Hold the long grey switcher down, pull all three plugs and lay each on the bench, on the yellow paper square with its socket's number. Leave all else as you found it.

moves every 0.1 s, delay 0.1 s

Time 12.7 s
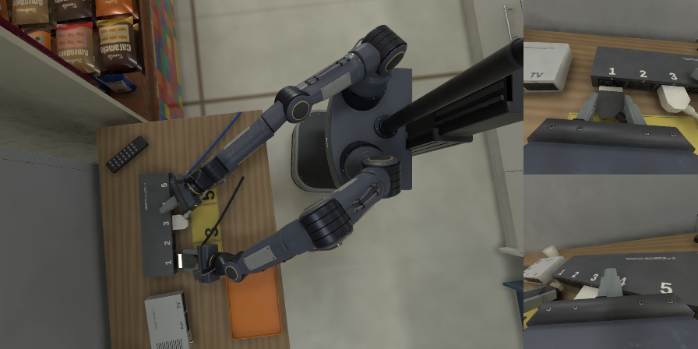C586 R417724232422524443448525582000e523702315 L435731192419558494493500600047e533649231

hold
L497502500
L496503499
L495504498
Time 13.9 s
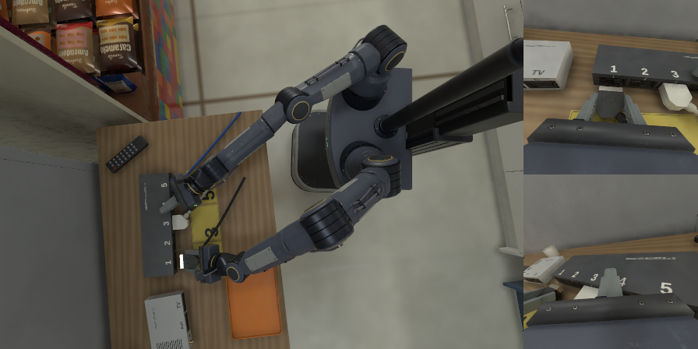C586 R417724232422524443448525582000e523703315 L438731191419558494493500600047e536648229

L530504495e515489496
L526506496
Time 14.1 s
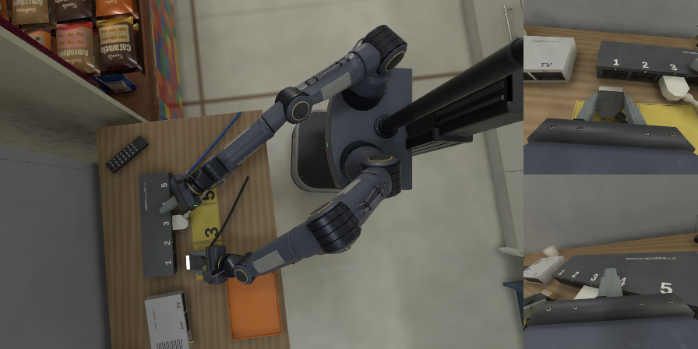C586 R417724232422524443448525582000e523703315 L445732190418558494493500600047e539645229

L515508497500501500500
L506509498
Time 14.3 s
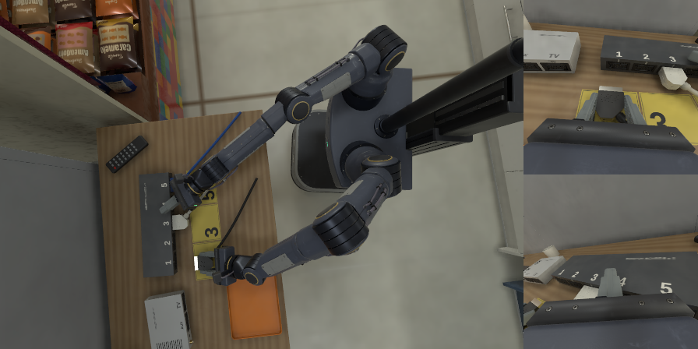C586 R417724232422524443448525582000e523703315 L451732189418558494493500600047e541644228

hold
hold
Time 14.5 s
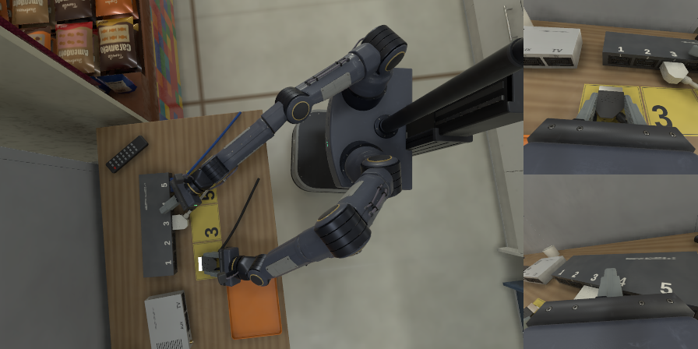C586 R417724232422524443448526582000e523703315 L452734189418557495494500600047e540645227

hold
L498503500500500499521
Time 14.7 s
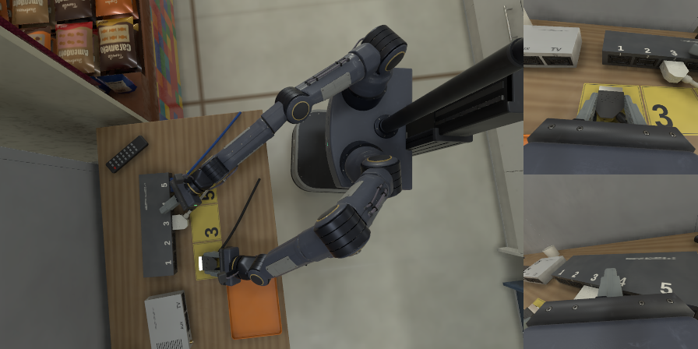C586 R417724232422524443448525582000e523703315 L452734189418557495493500600047e540645227

hold
hold
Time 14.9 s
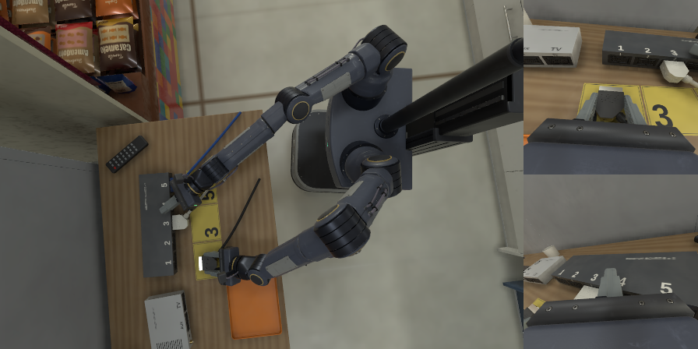C586 R417724232422524443448526582000e523703315 L452734189419558494493500600051e540645227

L498502500500500500500
hold
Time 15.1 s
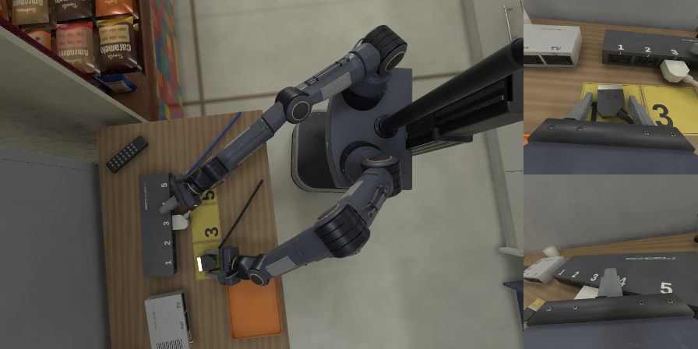C586 R417724232422524443448526582000e523703315 L452734189419558494493500600068e540645227

hold
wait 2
R503526503504501494500 L498492500
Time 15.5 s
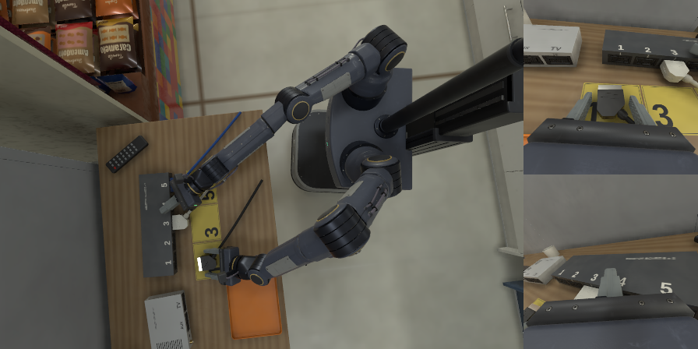C586 R417724232422524443448526582000e523703315 L452734189418558494493500600068e540645227

R503515503502501496500 L497483502
R503502503501501497500 L492478512
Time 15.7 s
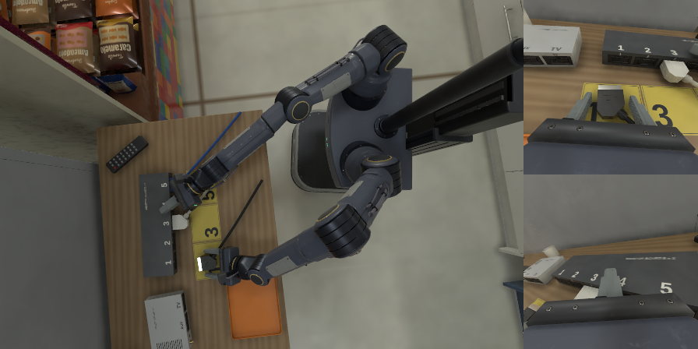C586 R417724232422524443448525582000e522700316 L451732189419558494493500600068e542643228

R502489504501501498500 L487478525
R500484514501500498500 L482484538
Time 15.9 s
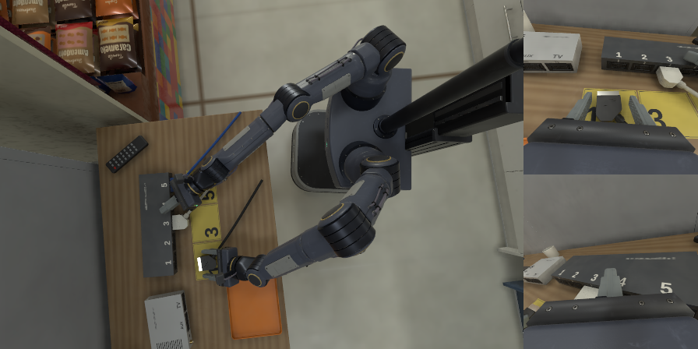C586 R417724233422525443449526582000e522697316 L449728192419558495493500600068e544640230

R500484525501498497500 L480491546
R499495531503497496500 L478496548
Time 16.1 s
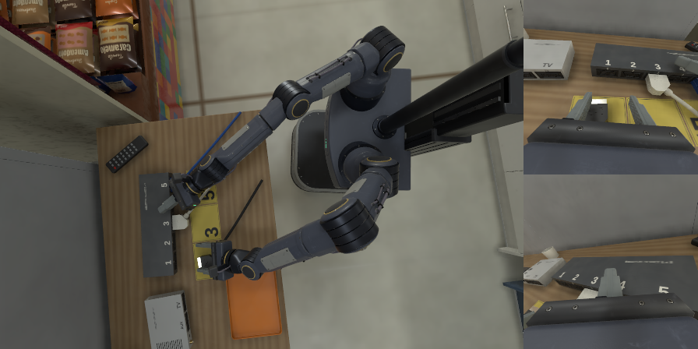C586 R416720236422526443449526582000e521690321 L445725200419558495493500600068e544639233

R500503528503497496500 L476498548e487501521
R501511517502497497500 L476501542500499499500e483505522
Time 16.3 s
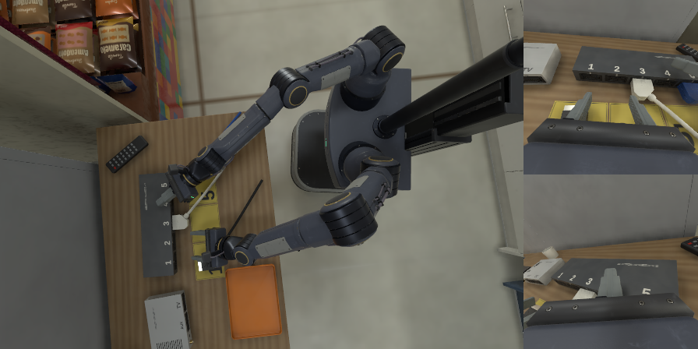C586 R415720242424530442448525582000e518687328 L440724210419558495493500600068e542639237

R502516507 L475505537
R503520502501499498500 L478511523
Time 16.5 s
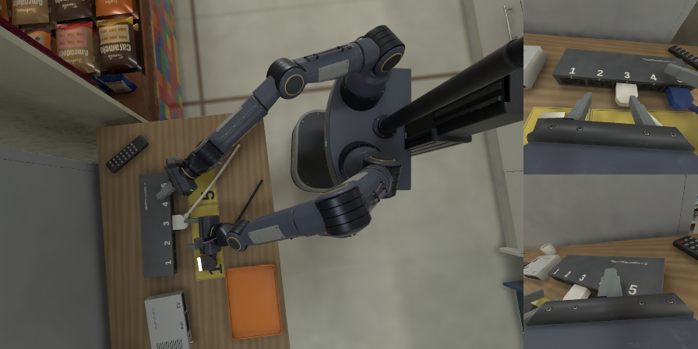C586 R415722245426532441447526581000e517689330 L435725219419559494493500600068e539640242

R504520501502499497500 L481515511
R504525502503499495500 L484515502
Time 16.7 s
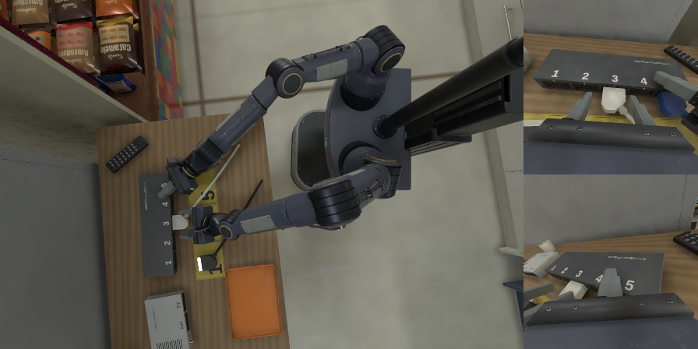C586 R415724245426532441446526580000e516690331 L430728223419559494492500600068e534643244

R504531502504499494500 L486513501
R504532502 L492508500
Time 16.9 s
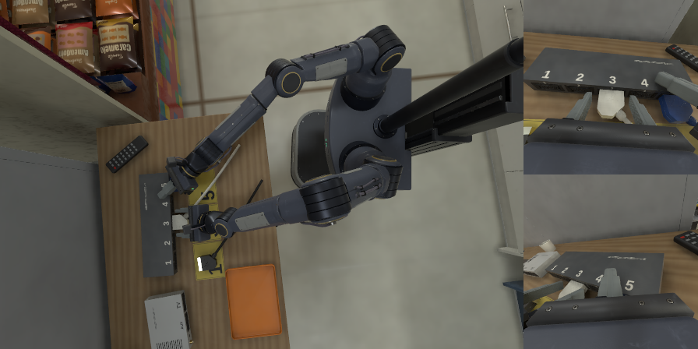C586 R415724245426532440446526580000e516692331 L427730223419559494492500600068e531646244

hold
hold
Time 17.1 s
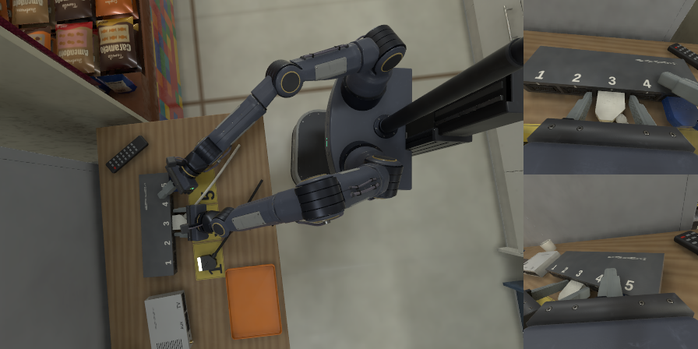C586 R415724245427532440446526580000e516693331 L426732223419559494493500600068e530647245

hold
hold
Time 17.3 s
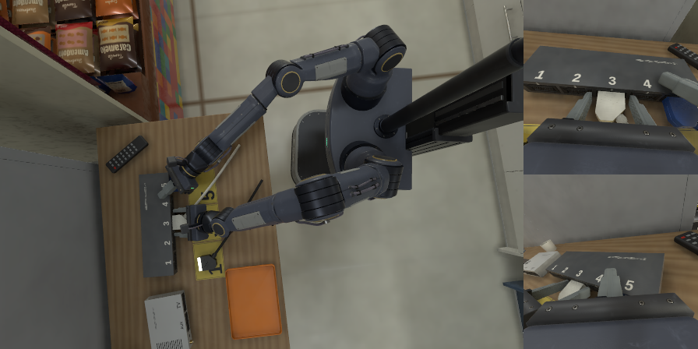C586 R415724245426531440445526580000e516693331 L426732223419559494493500600068e530647245

hold
L499500500
hold
L499500500
hold
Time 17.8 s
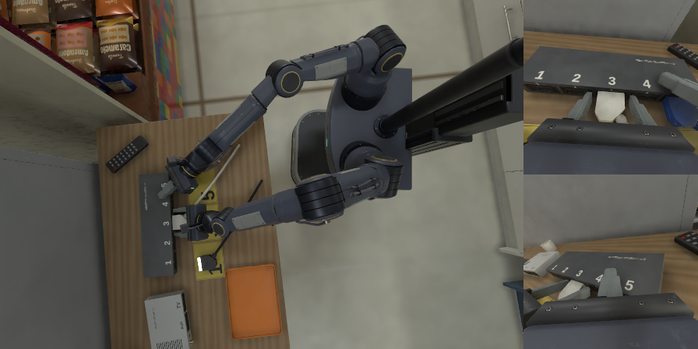C586 R415724245427531440445526580000e516693331 L426732223419559494493500600068e530647244

hold
R504533502 L499501500500500500466
R504534502
R504535502
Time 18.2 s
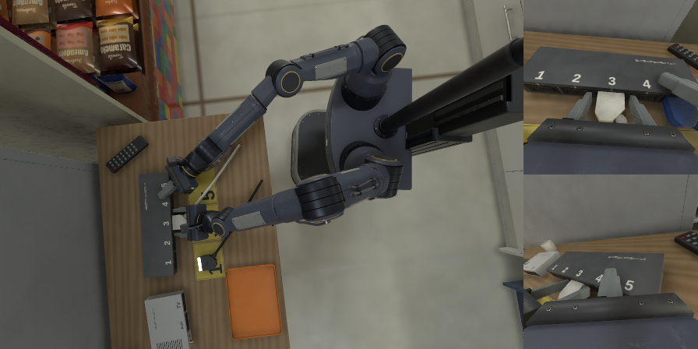C586 R415724245426531440445526580000e516693331 L426731223419558494492500600068e530647245

R504536502
L499501500
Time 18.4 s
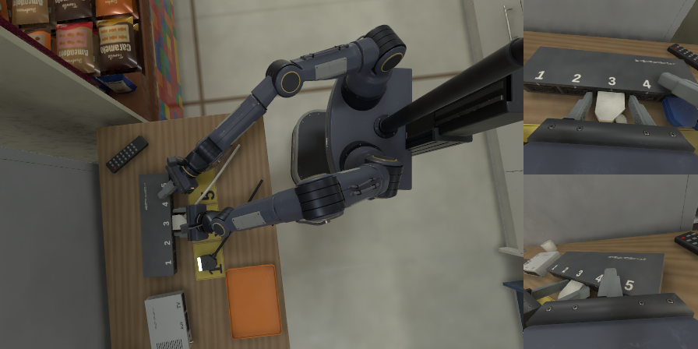C586 R415724245426530439445526580000e516693331 L426731223419558494492500600053e530647245

R504537502
hold
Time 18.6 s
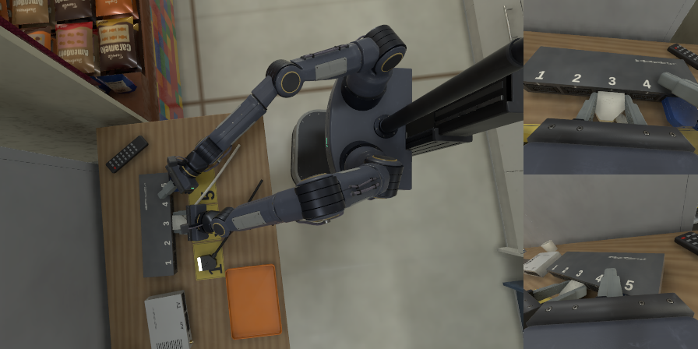C586 R415724245426530439445526579000e516693331 L426731223419558494492500600047e530647245

hold
L503501501
L506501501
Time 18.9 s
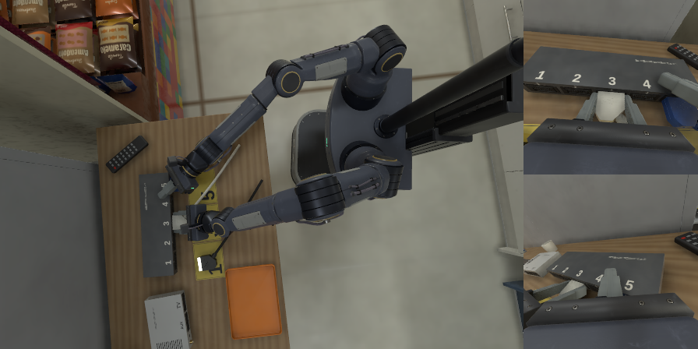C586 R415724245426530439445526579000e516693332 L426731223419558494492500600047e530647245

L510501502
L515501502
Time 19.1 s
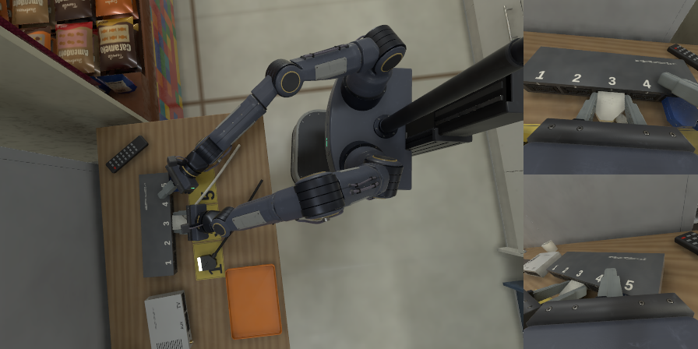C586 R415724245427530439445526579000e516692332 L426731223419558494492500600047e530647247

L517501502
L515501502
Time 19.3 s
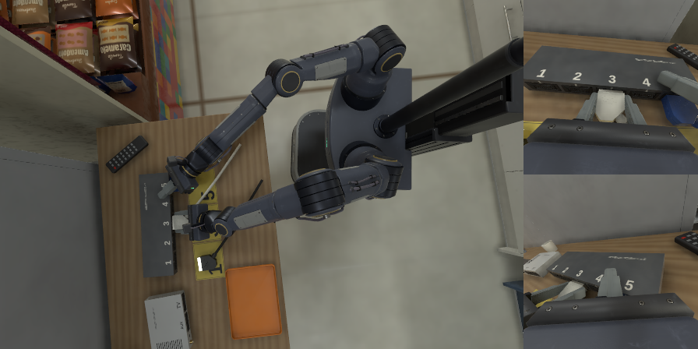C586 R415724245426530439445526579000e515693331 L429732223419558493492500600047e532645248

R504537502 L506500501
L501501500
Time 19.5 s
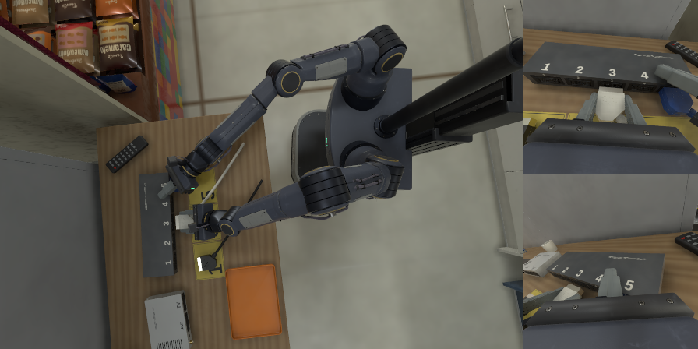C586 R415724245426530439445526579000e515693332 L432731224419558494492500600047e533644249

hold
hold
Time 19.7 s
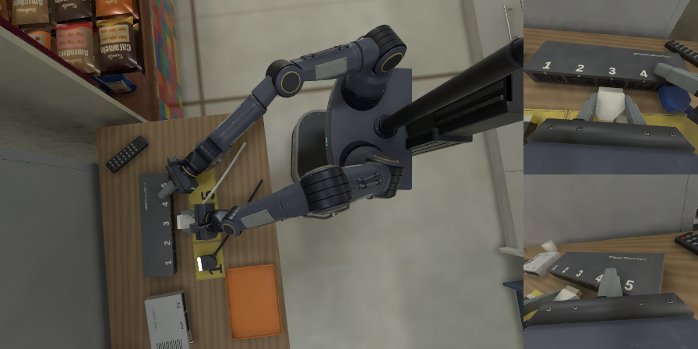C586 R415724245426530439445526579000e515693332 L433731224419558494492500600047e533644249

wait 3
L498502500
hold
hold
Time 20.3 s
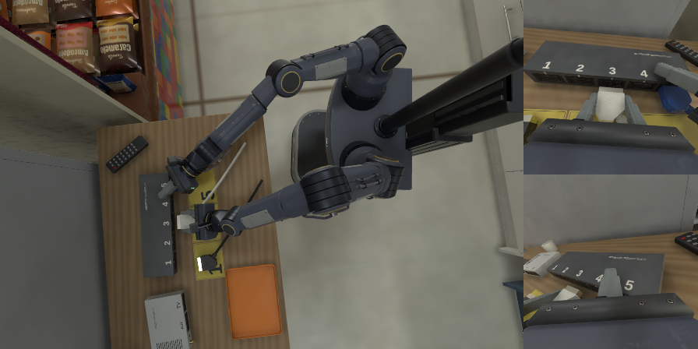C586 R415724245426530439445526579000e515693332 L432731224419558494492500600047e532644249

hold
R503527502504501494500 L502502499
